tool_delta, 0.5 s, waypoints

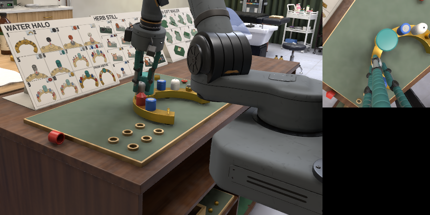R -53 330 1077, -13 98 17, 62 -6 79, 31. Base. Camera 426, 1 35 94, 100 -4 0

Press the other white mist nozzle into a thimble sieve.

R500499511501501500494 B500500500
